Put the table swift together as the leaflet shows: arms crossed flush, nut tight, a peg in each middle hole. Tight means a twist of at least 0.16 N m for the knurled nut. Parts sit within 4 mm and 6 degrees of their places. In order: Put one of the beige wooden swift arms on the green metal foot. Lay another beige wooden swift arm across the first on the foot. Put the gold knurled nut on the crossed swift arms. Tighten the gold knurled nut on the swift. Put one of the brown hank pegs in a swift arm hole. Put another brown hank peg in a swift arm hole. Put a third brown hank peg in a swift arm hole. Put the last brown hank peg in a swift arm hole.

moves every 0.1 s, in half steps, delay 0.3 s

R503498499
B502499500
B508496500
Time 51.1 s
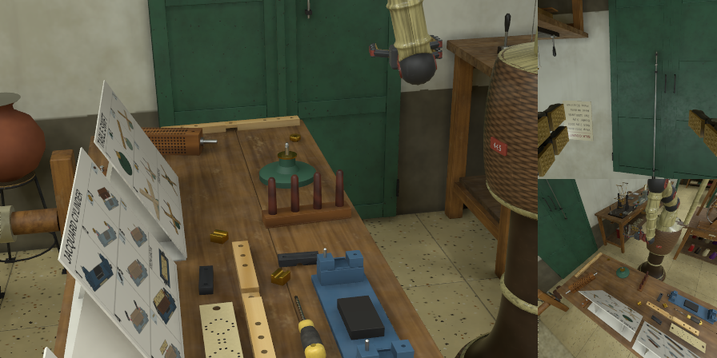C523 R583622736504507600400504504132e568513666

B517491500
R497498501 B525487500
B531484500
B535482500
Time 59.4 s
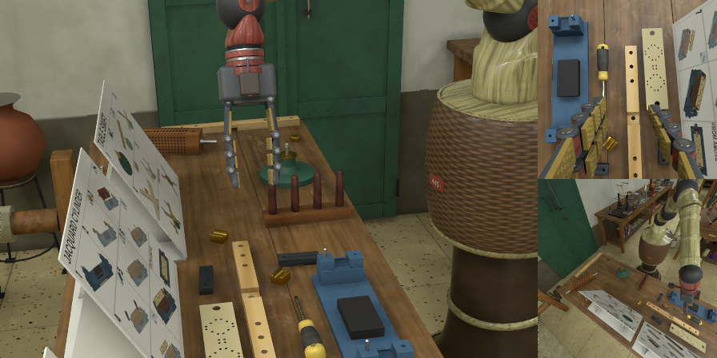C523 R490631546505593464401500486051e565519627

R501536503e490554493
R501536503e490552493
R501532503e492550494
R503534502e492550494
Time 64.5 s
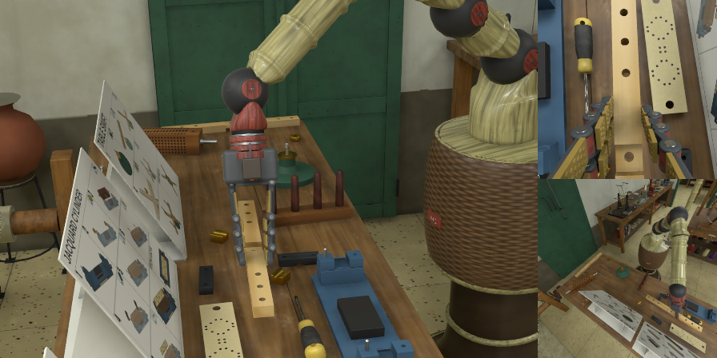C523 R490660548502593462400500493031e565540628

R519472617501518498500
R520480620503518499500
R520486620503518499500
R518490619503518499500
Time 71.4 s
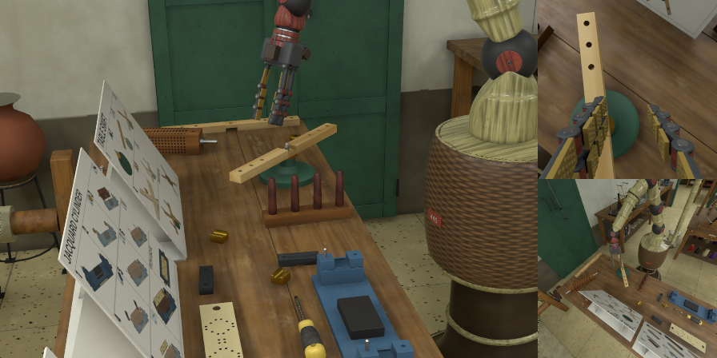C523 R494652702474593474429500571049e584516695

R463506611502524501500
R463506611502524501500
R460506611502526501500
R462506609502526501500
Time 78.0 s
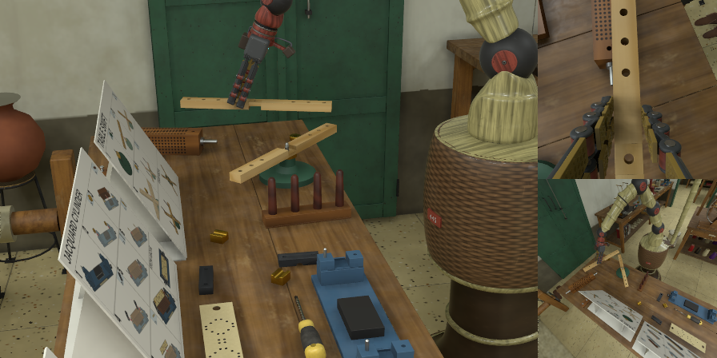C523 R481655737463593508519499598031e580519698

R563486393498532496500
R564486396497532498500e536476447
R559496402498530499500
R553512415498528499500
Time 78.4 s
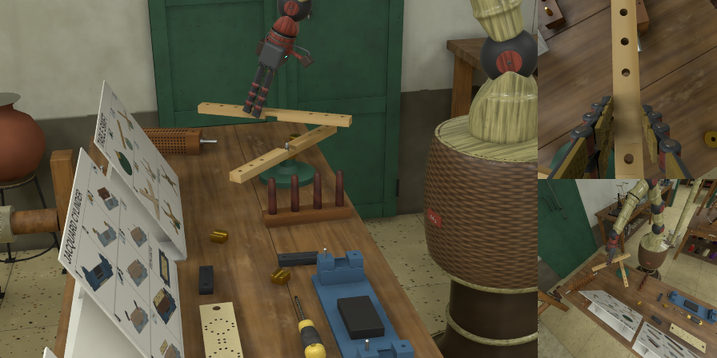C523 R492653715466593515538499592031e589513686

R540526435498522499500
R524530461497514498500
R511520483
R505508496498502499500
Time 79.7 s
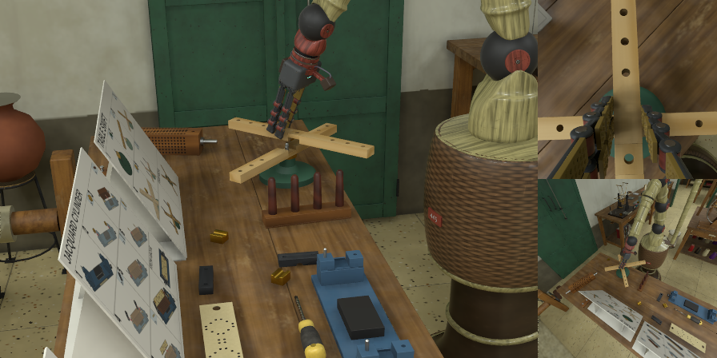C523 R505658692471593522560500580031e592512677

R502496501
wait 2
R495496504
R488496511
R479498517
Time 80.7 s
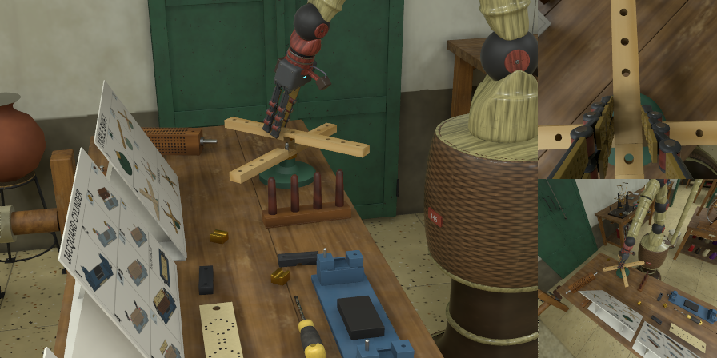C523 R501659695471593522560500580031e588513678

R500518500
R503520499
R503522499
R503520499
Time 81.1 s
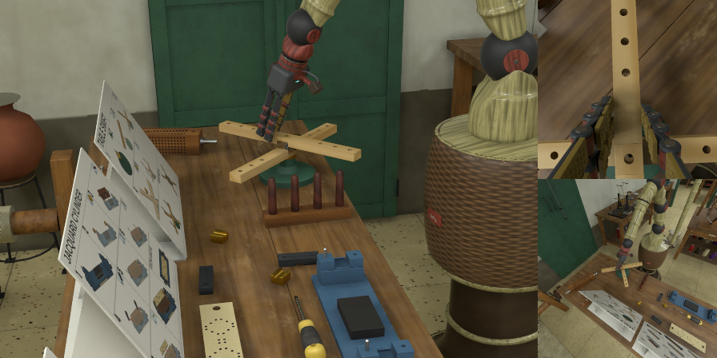C523 R498663697471593522560500580031e584516679

R503518499
R503514499
R500506500
R503500499
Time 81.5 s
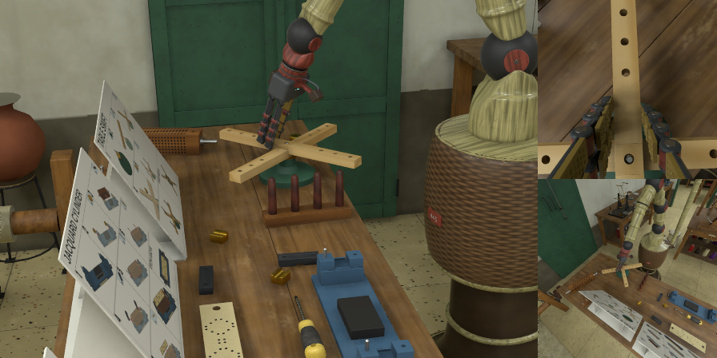C523 R498668697471593522560500580031e581518679

hold
hold
R503498499502500501517
hold
hold
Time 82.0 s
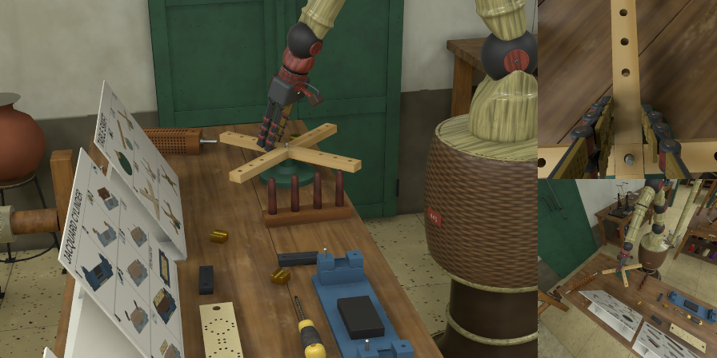C523 R498669697471593522560500580031e580519679

hold
hold
hold
hold
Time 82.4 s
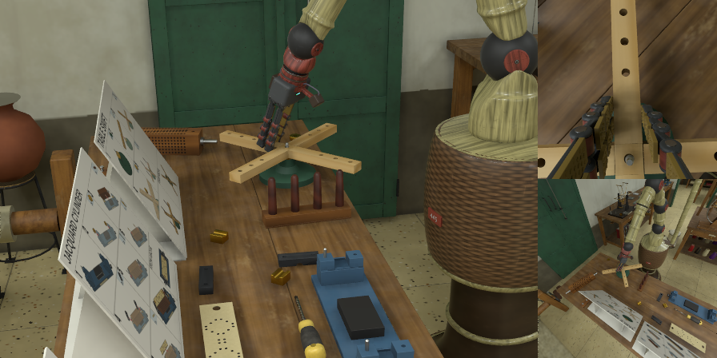C523 R498669697471593523560499580037e580519679

R502486501
R502472501498498499500
R503450507499492497500
R507436515502486494497
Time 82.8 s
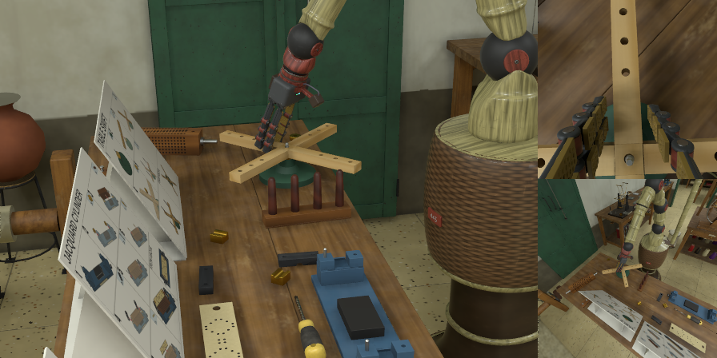C523 R498669697471593523560499580049e580519679

R510434528502478489500
R513446541502472487500
R514464551501468484500
R517478557504466483500
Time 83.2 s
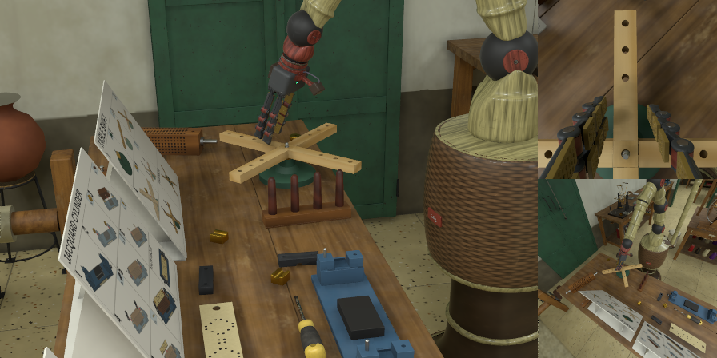C523 R499659699472594521555498584049e588513680

R516488562503464485500
R518494563503464485500
R518498566502464487500
R520502567502464487500
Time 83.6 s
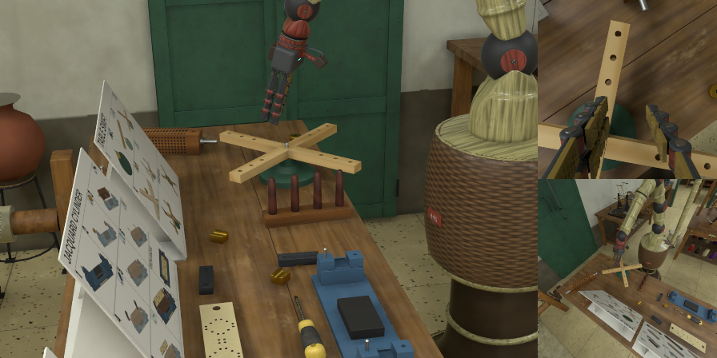C523 R502653709478596516534492594046e590512685

R520506570500464486500
R521510568500464486500
R519514568501464488500
R520516567501464488500
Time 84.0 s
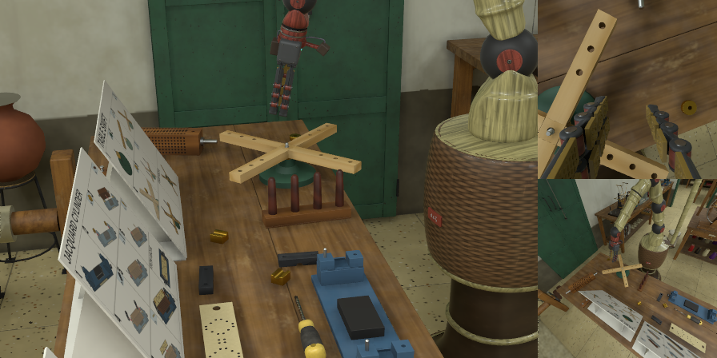C523 R506654723484598511509490599046e589513692

R521518565498464489500
R519524564498464489500
R519532561498462489500
R518538556497464491500
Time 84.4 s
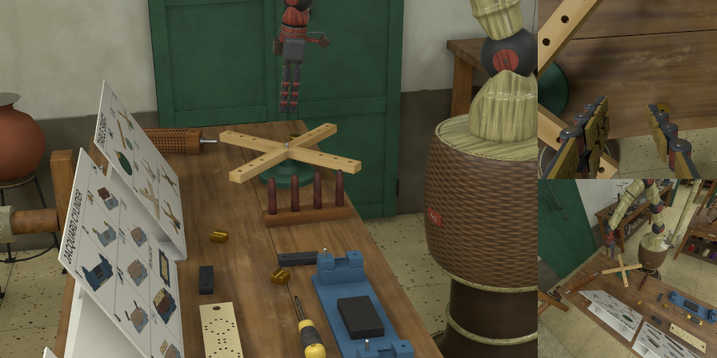C523 R510657737491599506483492598046e585516701

R514548546497466491500
R513556538497472493500
R509550523499480494500
R507536512499488497500
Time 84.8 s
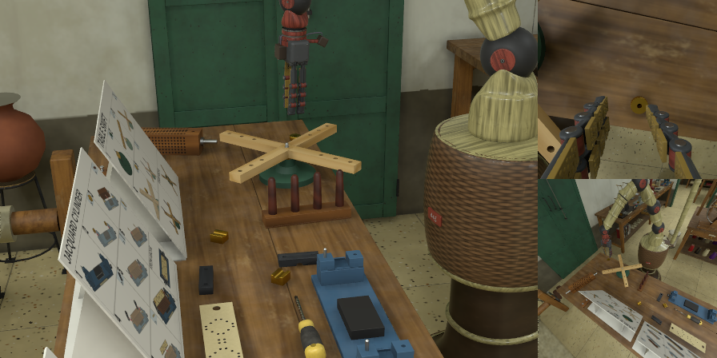C523 R513665749497600501458498591046e579522710

R505514503
R504502501
hold
hold
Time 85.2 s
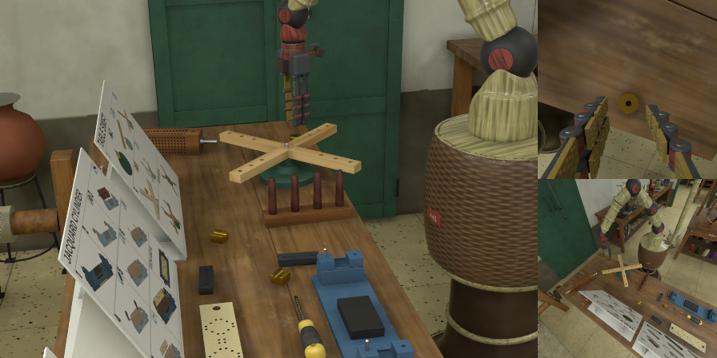C523 R514674753501600499446501584046e575528715

hold
R501504498
R501514498502498501500
R501528498
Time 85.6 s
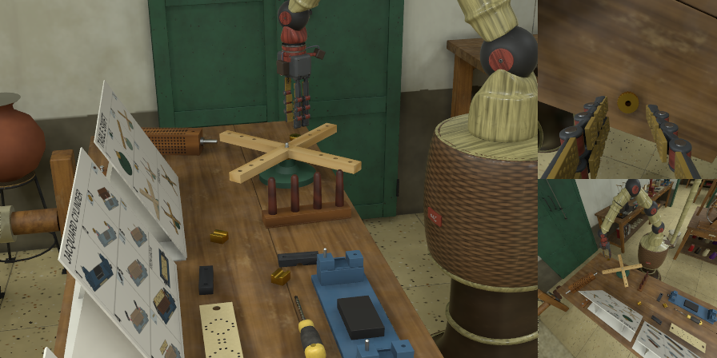C523 R515675754501600499446501584046e575528715

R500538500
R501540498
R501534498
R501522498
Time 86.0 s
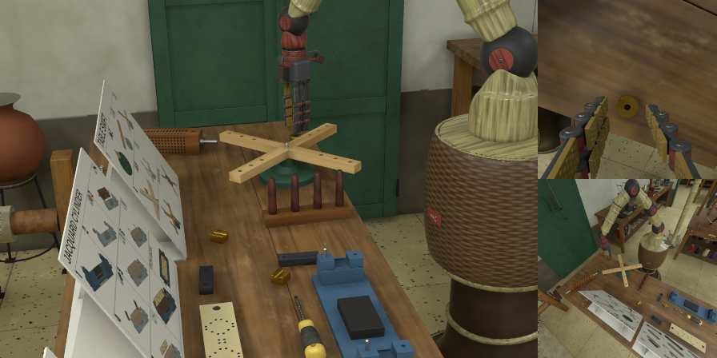C523 R514680754500600500446500584046e572530716

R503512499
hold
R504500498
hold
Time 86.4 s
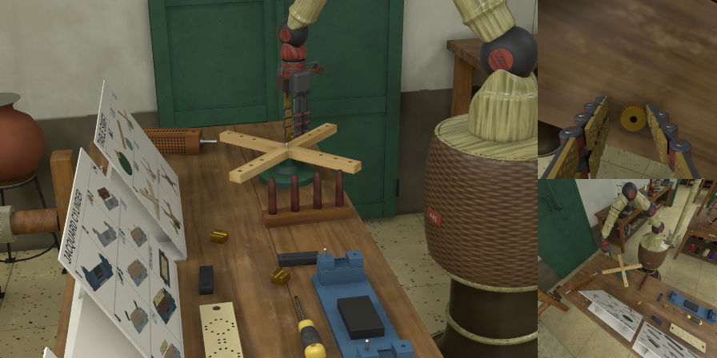C523 R514686754500600500446500584046e569533718

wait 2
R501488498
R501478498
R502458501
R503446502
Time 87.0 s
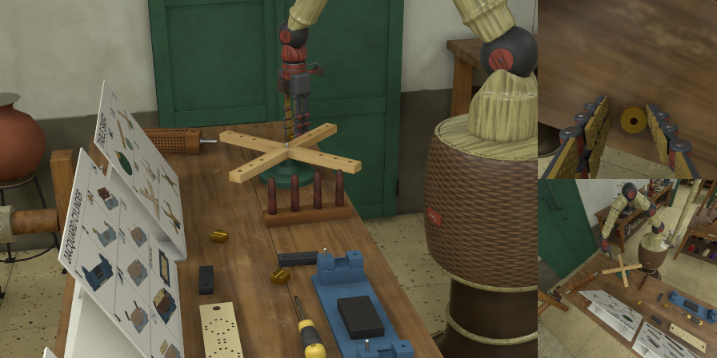C523 R514686754500600500446500584046e569533718

R502442508
R502452508
R500472510498502499500
R501492506
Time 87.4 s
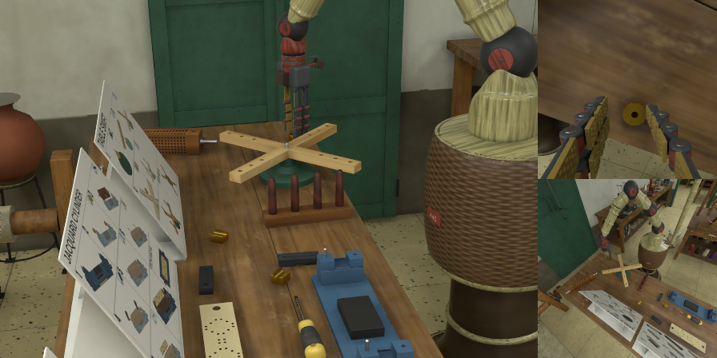C523 R514678754500600500446500584046e573529716

hold
hold
hold
hold
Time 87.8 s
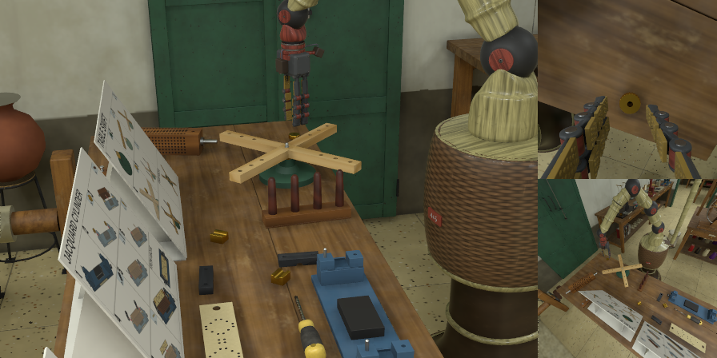C523 R514674756500600499446501584046e574528716

hold
hold
R504496498
hold
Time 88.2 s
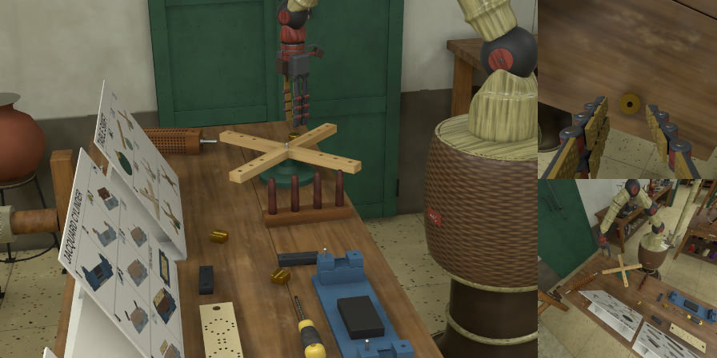C523 R514674756500600499446501584046e574528716

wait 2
R502504501
R501514503
R499528504502498501500
R499538504
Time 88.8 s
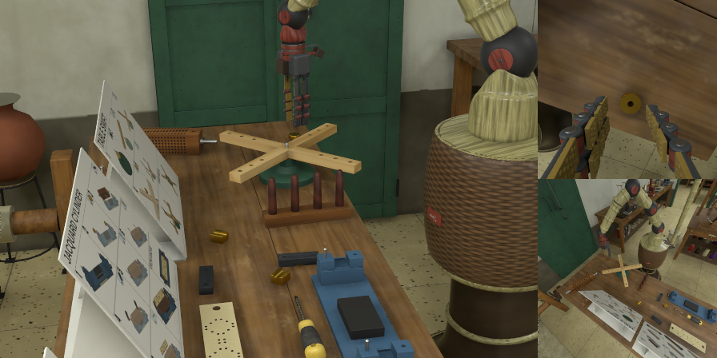C523 R514674756500600499446501584046e574528716

R500540500
R501536498
R501524498
R503512499
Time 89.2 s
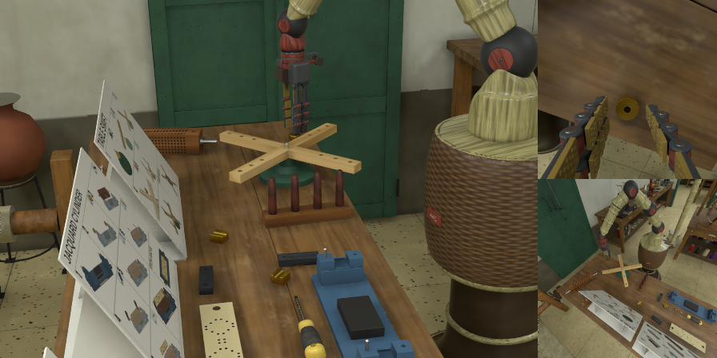C523 R514682756500600500446500584046e571532718

R503502499
hold
hold
hold
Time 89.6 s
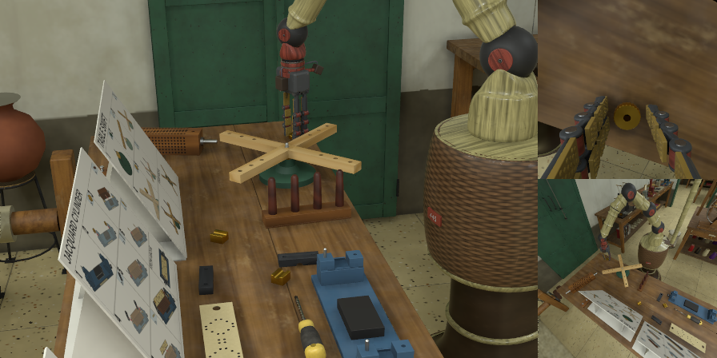C523 R514686756500600500446500584046e569534719

R503496499500500500472
hold
hold
hold
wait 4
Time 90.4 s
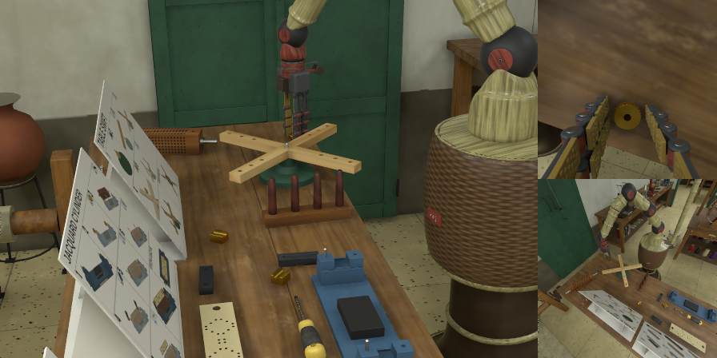C523 R514686756500600500446500584038e569534719

hold
hold
R501492498
R501484498
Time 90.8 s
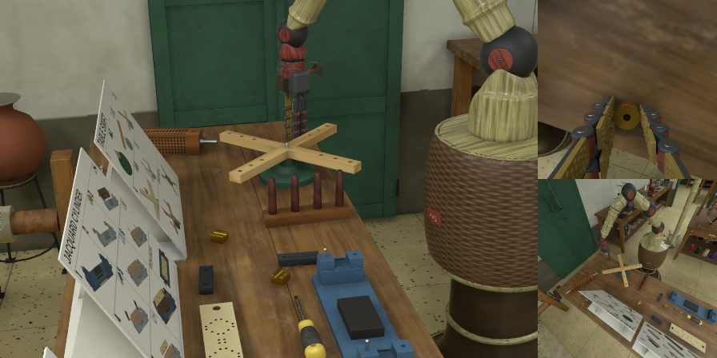C523 R514686756500600500446500584030e569534719

R501464496502496501500
R501440491501490503500
R500418478502476504500
R500408461503458507500
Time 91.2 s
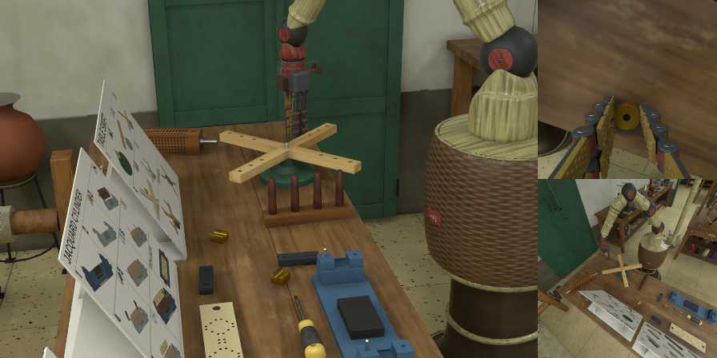C523 R514685756500600500446500584029e570533718

R498412443508442510500
R496424425510432514500
R495442412511424512500
R494454406510420510500
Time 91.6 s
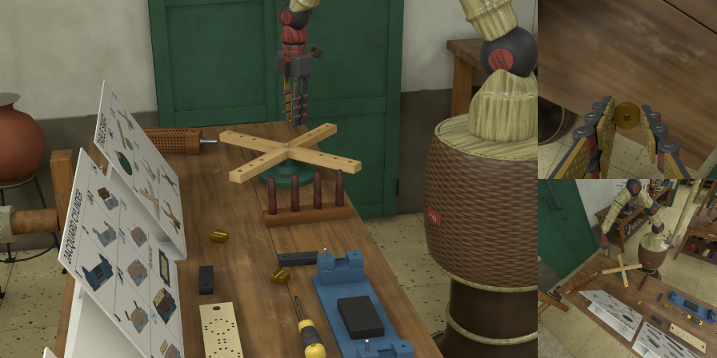C523 R513669751496600502429496570029e580522709

R494466402509420504500
R494474399510420500500
R495480395509418494500
R496482393508418491500
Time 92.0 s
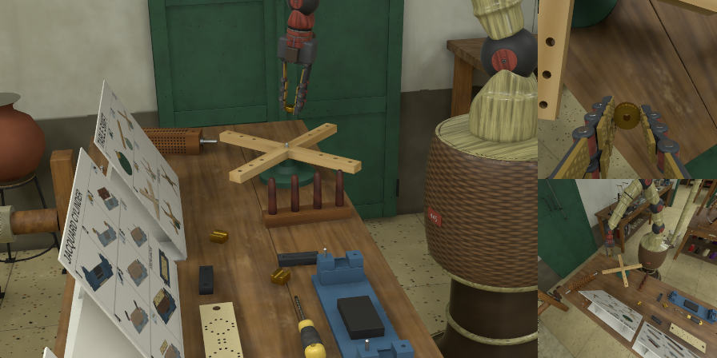C523 R511658734486599506404485524029e589514697

R496486393503420488500
R496490396500420483500
R496504403498426482500
R495520415497432483500
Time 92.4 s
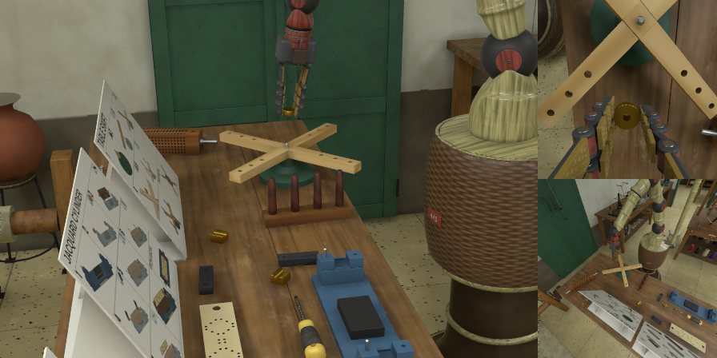C523 R509655713488599505406490467029e590512688

R499532434496448488500
R500530461496466495500
R502522482498484499500
hold
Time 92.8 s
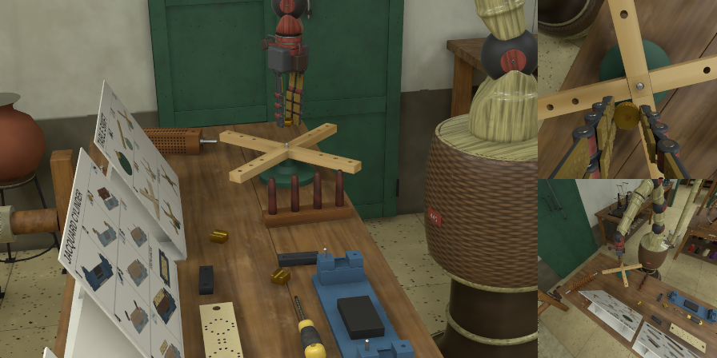C523 R507657694499600501433500426029e583515683

R503498499
hold
hold
R501500498
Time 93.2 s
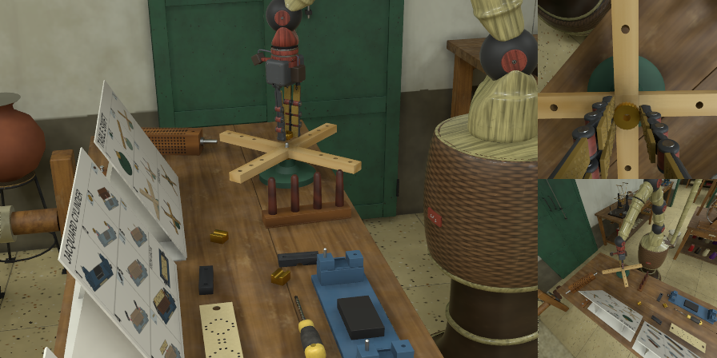C523 R507661690500600500442500419029e581516682

R501504498
R503510499
R503512499
R503512499
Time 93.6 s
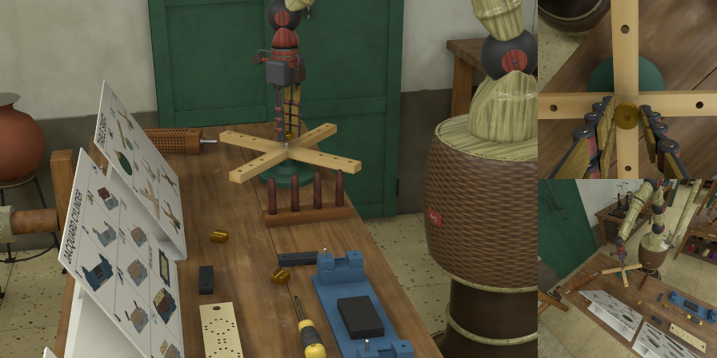C523 R507662690501600500442500419029e581517682

R503510499
R503508499501500503500
R503504499502508501500
R501504498500548500500
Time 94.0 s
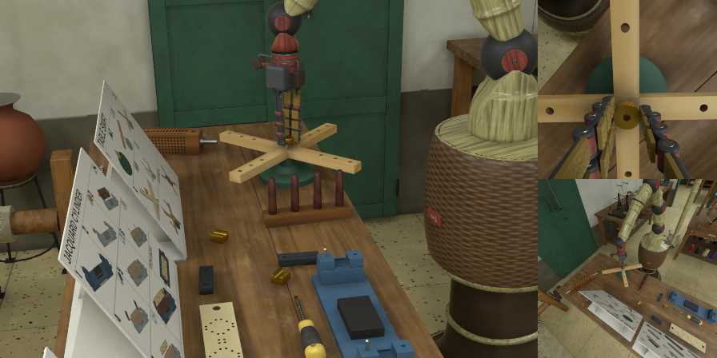C523 R507665690500600500442500419029e579518683

R501504498500592500500
R501504498499616502500
R503504499497622501500
R503504499497624501500
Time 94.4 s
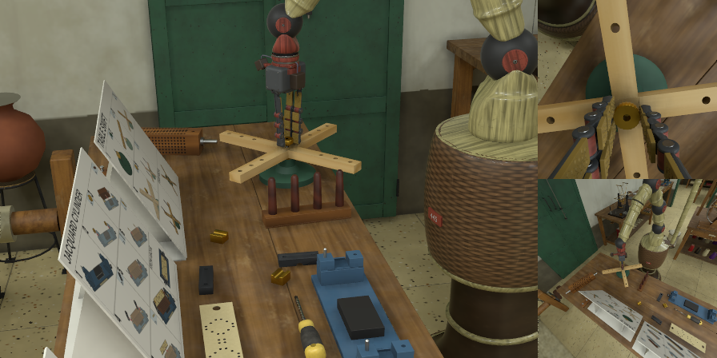C523 R507665690500600501420500440029e579518682

R503504499497624501500
R504504498498622499500
R504504498497622501500
R504504498497624501500
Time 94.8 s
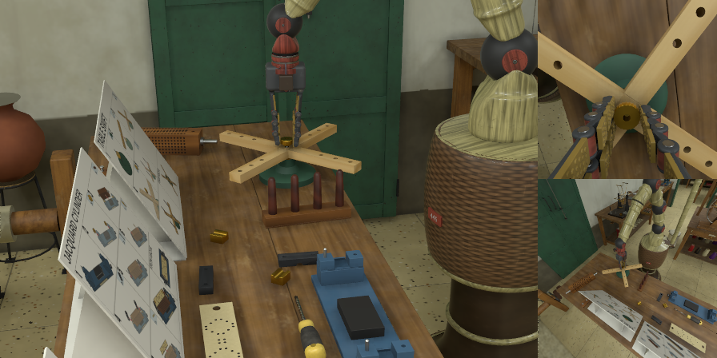C523 R507665691500600500402500520029e579518682

R504504498497624501500
R504504498498624499500
R504504498498624499500
R503504495498624499500
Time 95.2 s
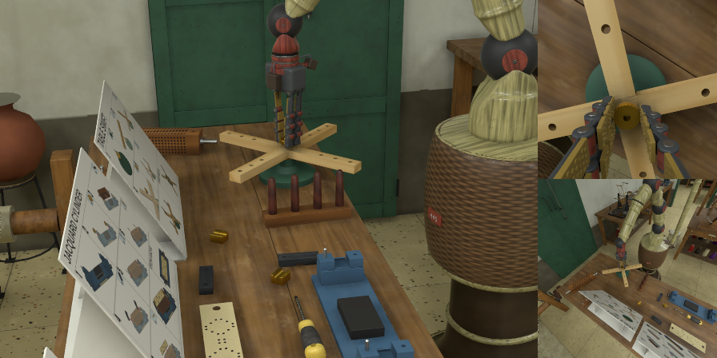C523 R507665691500600500450500587029e579518683

R503504495497622501500
R503504495497622501500
R503504495497624501500
R503504495497624501500
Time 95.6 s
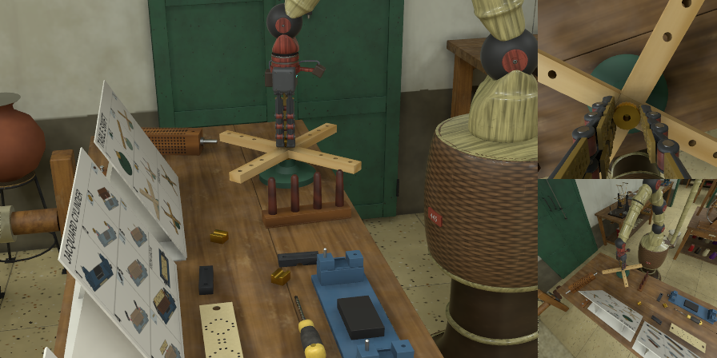C523 R507665691500600501532499595029e579519682

R502504494497624501500
R501504496497624501500
R501504496497624501500
R501504496497622501500
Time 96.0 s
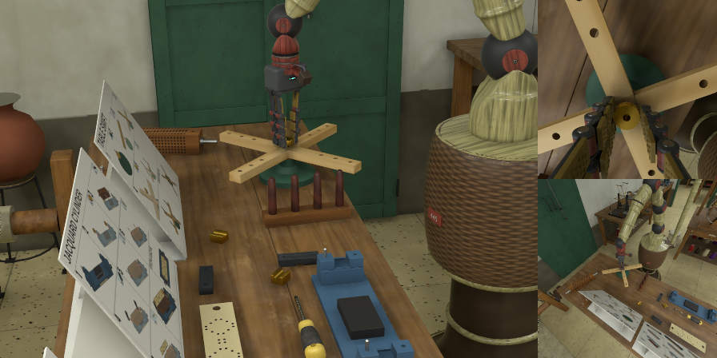C523 R507665691500600501593500538029e579519682

R501504496499622502500
R501504496499624502500
R501504496497616501500
R499504497497576501500
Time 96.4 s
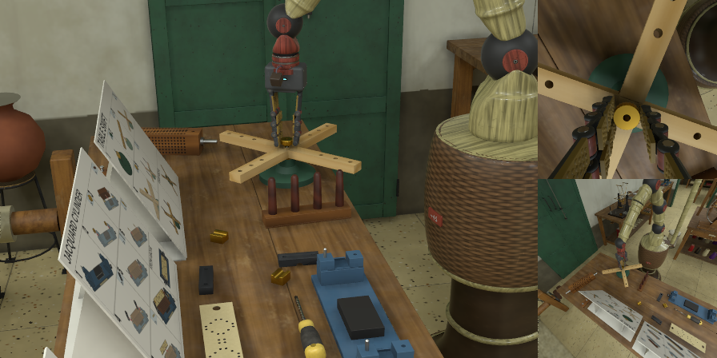C523 R508665691500600500590500456029e579519682

R499502497499532502500
hold
hold
R499504497500502500510
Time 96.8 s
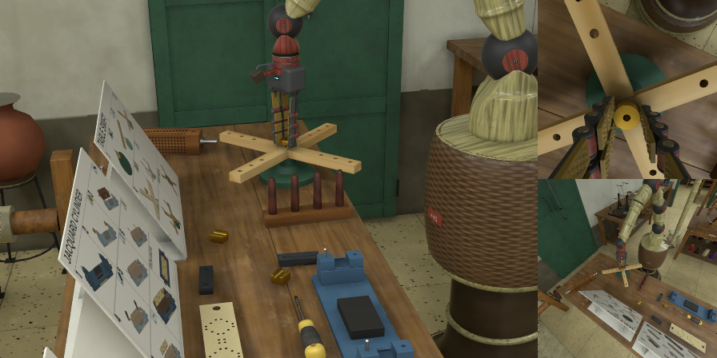C523 R508665691500600500554500416029e579519682

hold
hold
R499502497499500502500
hold
hold
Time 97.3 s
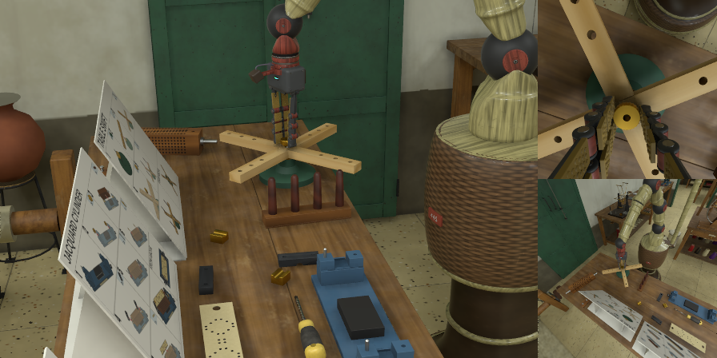C523 R507665691500600501553500415032e578519682

R504496501500492500500
R503498499500452500500
R501498498500408500500
R503496499500384500500
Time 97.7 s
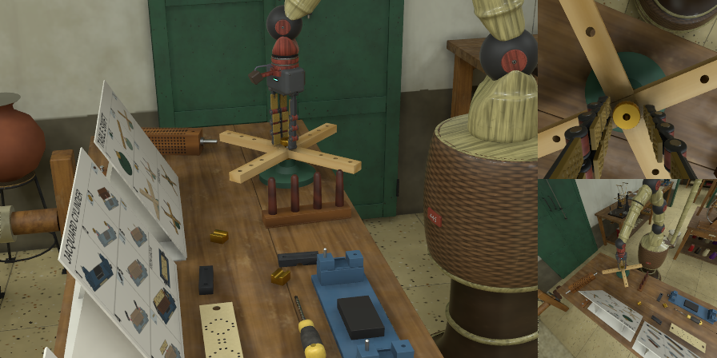C523 R507666690500600500553500415039e579519682

R503496499502378501500
R503496499502378501500
R503496499500376500500
R502496501500378500500
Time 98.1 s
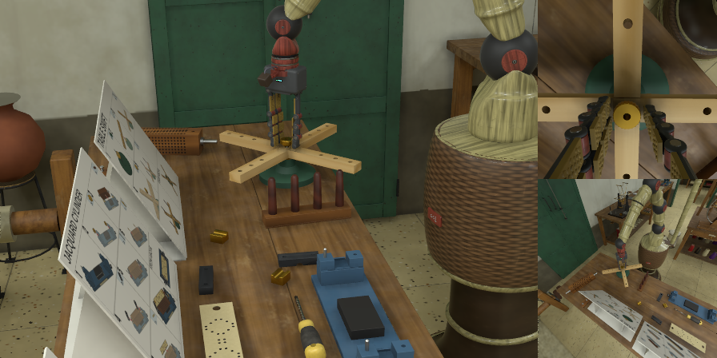C523 R507666690500600500593500462039e579519682

R502496501500378500500
R503496499502378501500
R503496499502376501500
R503496499502376501500
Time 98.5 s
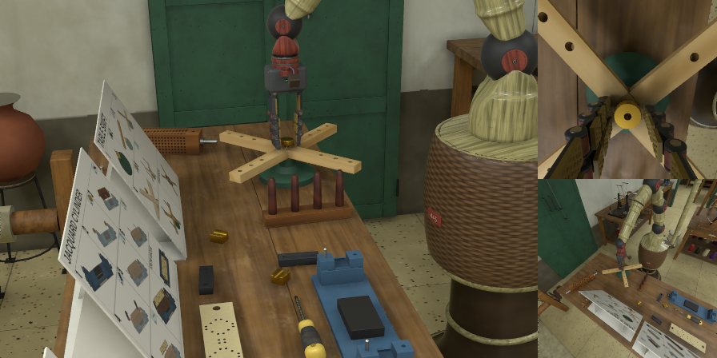C523 R507666690500600500589500545039e579519683

R501496498500378500500
R501496498500378500500
R502496501502378501500
R502496501502378501500
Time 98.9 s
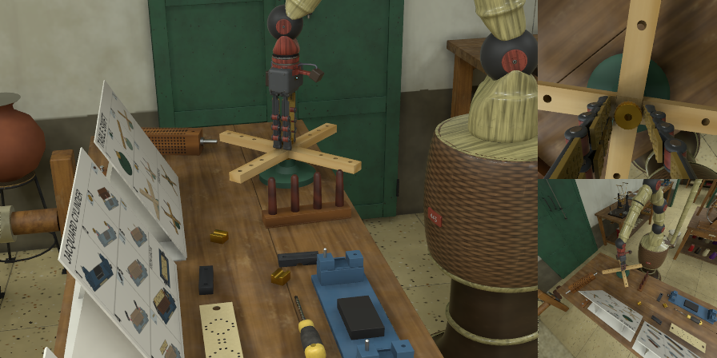C523 R507666690500600500523500597039e579519682

R503496499502378501500
R503496499502376501500
R503496499502376501500
R503496499500378500500
